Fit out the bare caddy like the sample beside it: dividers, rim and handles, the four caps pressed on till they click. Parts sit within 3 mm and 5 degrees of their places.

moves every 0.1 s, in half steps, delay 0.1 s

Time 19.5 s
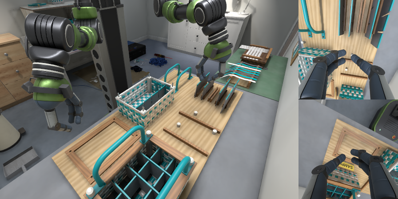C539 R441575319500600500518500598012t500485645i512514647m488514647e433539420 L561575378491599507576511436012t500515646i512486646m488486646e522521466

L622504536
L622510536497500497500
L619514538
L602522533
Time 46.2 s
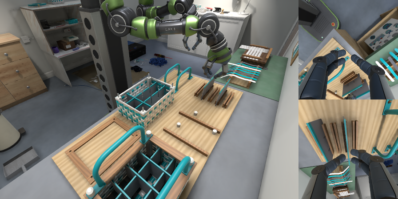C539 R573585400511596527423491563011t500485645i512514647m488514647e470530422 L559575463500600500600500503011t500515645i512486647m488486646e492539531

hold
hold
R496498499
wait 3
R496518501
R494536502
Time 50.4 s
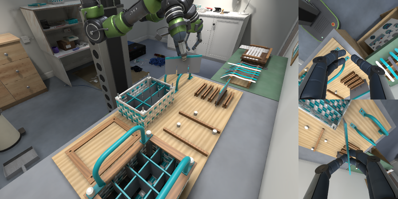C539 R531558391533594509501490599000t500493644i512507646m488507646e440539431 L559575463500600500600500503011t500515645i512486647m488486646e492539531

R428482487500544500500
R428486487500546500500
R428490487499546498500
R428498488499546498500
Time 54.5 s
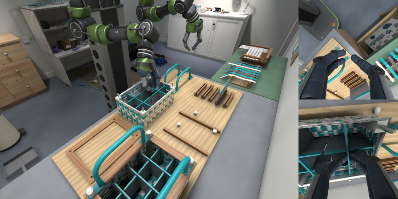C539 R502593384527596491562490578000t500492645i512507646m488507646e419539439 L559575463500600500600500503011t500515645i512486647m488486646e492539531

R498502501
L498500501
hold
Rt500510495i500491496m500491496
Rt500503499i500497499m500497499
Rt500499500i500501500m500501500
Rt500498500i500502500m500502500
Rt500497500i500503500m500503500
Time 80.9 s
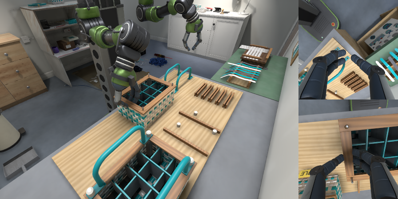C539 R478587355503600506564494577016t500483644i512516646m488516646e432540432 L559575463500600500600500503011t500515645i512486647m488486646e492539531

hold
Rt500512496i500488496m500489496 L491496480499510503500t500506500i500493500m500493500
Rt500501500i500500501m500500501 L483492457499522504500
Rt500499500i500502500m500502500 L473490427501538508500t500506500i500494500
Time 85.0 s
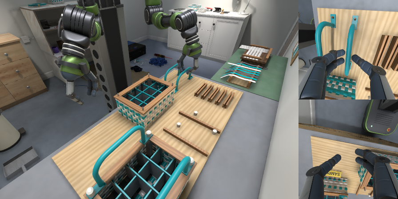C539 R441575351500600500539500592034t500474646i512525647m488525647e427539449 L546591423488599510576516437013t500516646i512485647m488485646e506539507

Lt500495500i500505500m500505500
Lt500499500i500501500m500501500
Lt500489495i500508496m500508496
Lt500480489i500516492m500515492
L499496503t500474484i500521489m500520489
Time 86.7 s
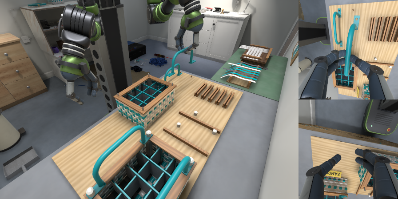C539 R441576351500600500539500592034t500474646i512525647m488525647e427539449 L535556406488599511570516430005t500511644i512488646m488488646e509534488

L426482390503496503500
L426490390501494502500
L425498390501490502500
L426504394501488502500
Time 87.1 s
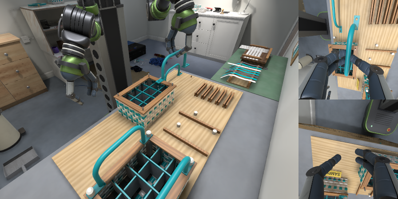C539 R441576351500600500539500592034t500474646i512525647m488525647e427539449 L523553386487598513570519431005t500511644i512488646m488488646e507526471

L430512401501488502500
L438520418500490500500
L458526445
L478528474498496501500
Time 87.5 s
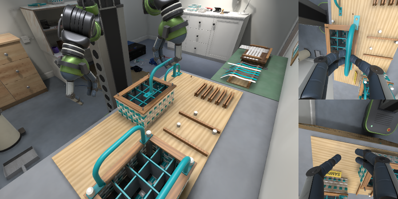C539 R441576351500600500539500592034t500474646i512525647m488525647e427539449 L510555368485598514574520436005t500511644i512488646m488488646e503515456

L494524494
L498516501498498501500
hold
L499502503
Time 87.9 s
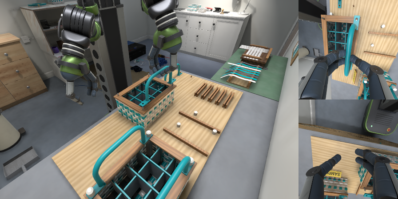C539 R441575351500600500539500592034t500474646i512525647m488525647e427539449 L508560364485598513576520438005t500511644i512488646m488488646e502513453

L499500503t500478488m500521490
L499500503
hold
hold
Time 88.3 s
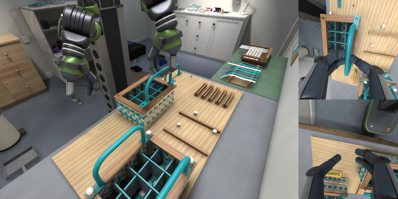C539 R441576351500600500539500592034t500474646i512525647m488525647e427539449 L507560364485598513576520438005t500511644i512488646m488488646e502513453

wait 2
L500504506
L499512509
L499518509
L498518505
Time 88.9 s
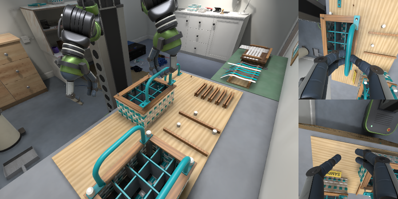C539 R441576351500600500539500592034t500474646i512525647m488525647e427539449 L507561364485598513576520438005t500511644i512488646m488488646e501514454

L499520503
L499520504
L501514504
hold
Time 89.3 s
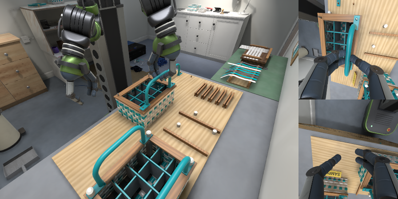C539 R441576351500600500539500592034t500474646i512525647m488525647e427539449 L507565364485598513576520438005t500511644i512488646m488488646e501514454

L501500502
hold
hold
R476488504500498500500 Lt500488495i500511495m500511495
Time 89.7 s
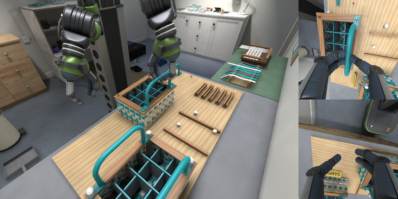C539 R441576351500600500539500592034t500474646i512525647m488525647e427539449 L507566364485598513576520438005t500511644i512488646m488488646e501514455

R449474505 Lt500499500i500501500m500501500
R418460507 Lt500501500i500499500m500499500
R403454508 L499494504t500502500i500497500m500497500
R408456508 L499474504t500503500i500496500m500496500
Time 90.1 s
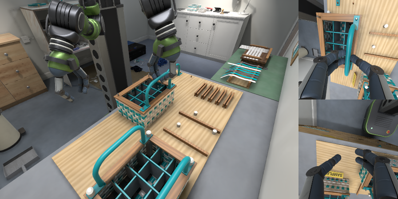C539 R431571351500600500539500592034t500474646i512525647m488525647e428538450 L507566364485598513576520438009t500513645i512487647m488487646e501514454

R427464508 L501452510t500506500i500493500m500494500
R456478507 L509442533t500507500
L520452565i500496500
R494496502 L531472597499500498500t500503501m500498500
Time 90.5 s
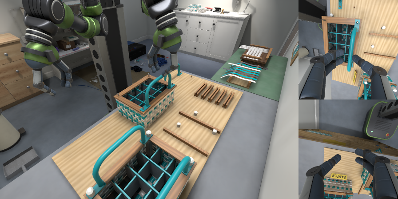C539 R420566352501600500539500592034t500474646i512525647m488525647e432539450 L508558367485598513576520438021t500519645i512481647m488481646e502515455

L538492618
L544510629499500498500t500501501
L542520629
L542530629499500498500
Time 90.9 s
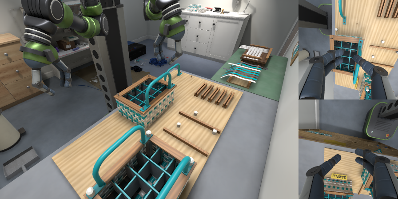C539 R419566352500600500539500592034t500474646i512525647m488525647e432539450 L515557387486598511576518438024t500521646i512480647m488480646e504526471

L541534627
L541540626499500498500
L540544624499502498500
L539550622
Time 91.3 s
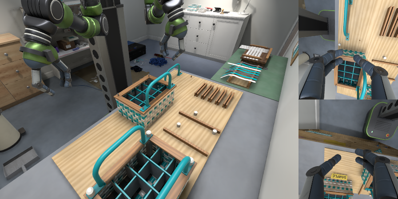C539 R419566352500600500539500592034t500474646i512525647m488525647e432539449 L522563409487599510576517438024t500521646i512480647m488480646e505536491

L539554620499500498500
L535558609499500498500
L529562592499500498500
L518558559
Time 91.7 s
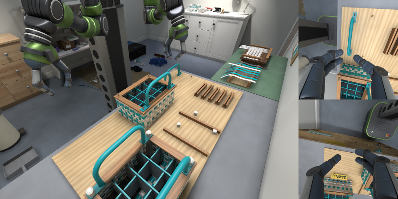C539 R419566352500600500539500592034t500474646i512525647m488525647e432539449 L529573429488599510576516437024t500521646i512480647m488480646e502540513

L510550530
L503534509
L501520502
hold
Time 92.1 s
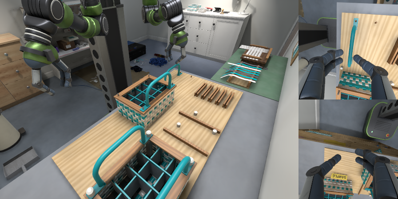C539 R419566352500600500539500592034t500474646i512525647m488525647e432539449 L531582435488599510576516437024t500521646i512480647m488480646e500540522

L498504501
hold
L499500503
hold
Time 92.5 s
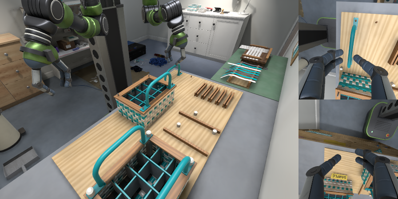C539 R419566352500600500539500592034t500474646i512525647m488525647e432539449 L531582435488599510576516437024t500521646i512480647m488480646e500540522

hold
L501518502
L502536499
L500546500
L500540500
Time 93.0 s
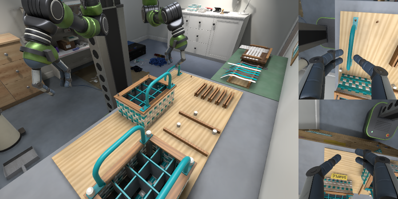C539 R419566352500600500539500592034t500474646i512525647m488525647e432539449 L531587434488599510576516437024t500521646i512480647m488480646e500540522

L499526503
hold
hold
hold
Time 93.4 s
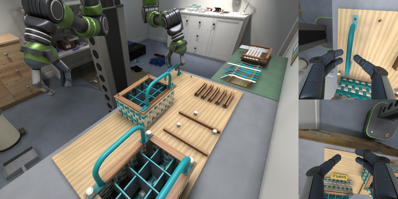C539 R419566352500600500539500592034t500474646i512525647m488525647e432539449 L531591435488599510576516437024t500521646i512480647m488480646e500540523

Lt500495500i500504500m500504500
Lt500494500i500505500
Li500505500m500504500
Lt500494500i500505500m500504500
Lt500494500i500505500m500504500
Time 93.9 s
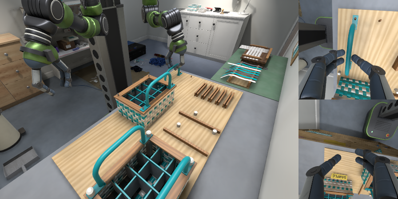C539 R419566352500600500539500592034t500474646i512525647m488525647e432539449 L531591435488599510576516437014t500515646i512485647m488484646e500540523

Lt500494500i500505500m500504500
Lt500499500i500501500m500505500
Lt500495498i500504499m500503499
Lt500484492i500512495m500510496
Lt500475486i500519491m500517492
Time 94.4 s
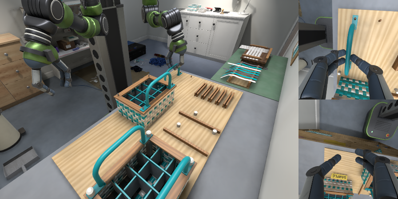C539 R419566352500600500539500592034t500474646i512525647m488525647e432539449 L531591435488599510576516437008t500513646i512487647m488487647e500540523

L501496502t500473484i500522489m500520490
L501478502t500475485
L500456500
L497434499t500476486
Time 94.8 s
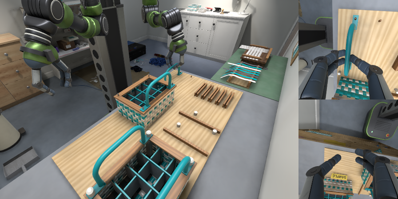C539 R419566352500600500539500592034t500474646i512525647m488525647e432539449 L531589435488599510576516437005t500510644i512487646m488487646e500540522

L494418496
L487400486501500502500
L476386474
L463386453499502504500
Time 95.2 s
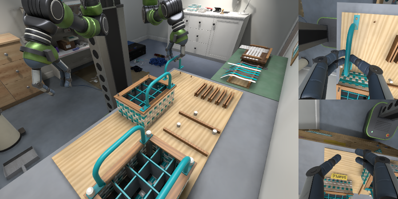C539 R419566352500600500539500592034t500474646i512525647m488525647e432539449 L530574433488599510576516437005t500510644i512487646m488487646e501540517

L450396439501504504500
L434420423503506503500
L422440413504508501500
L411464408504508501500
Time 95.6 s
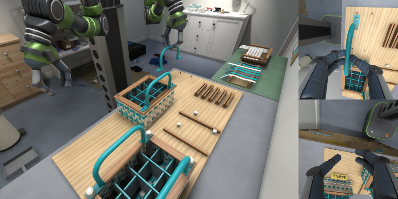C539 R419566352500600500539500592034t500474646i512525647m488525647e432539449 L521557421486598511574517435005t500510644i512487646m488487646e503538500

L406478405504506499500
L403490408
L399498410
L396504413501498502500
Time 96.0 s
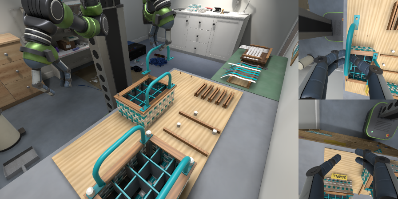C539 R419566352500600500539500592034t500474646i512525647m488525647e432539449 L504553404488598514572519433005t500510644i512487646m488487646e499533484

L398508417499494503500
L407512426499492504500
L421516440497490503500
L447522463t500477487i500522489m500521490
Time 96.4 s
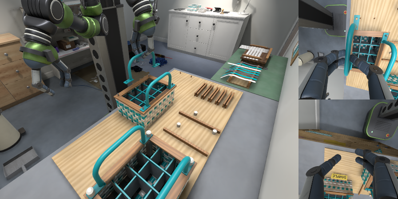C539 R419566352500600500539500592034t500474646i512525647m488525647e432539449 L488555391486598514574520435005t500510644i512487646m488487646e494528474

L471524482
L490522497499498503500
L498514501
hold
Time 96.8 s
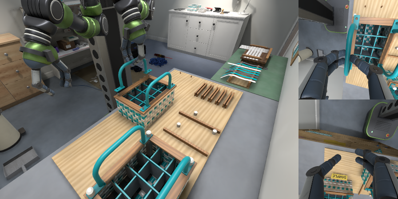C539 R419566352500600500539500592034t500474646i512525647m488525647e432539450 L481559385485598513575520438005t500510644i512488646m488487646e492526471

L499502503
hold
hold
hold
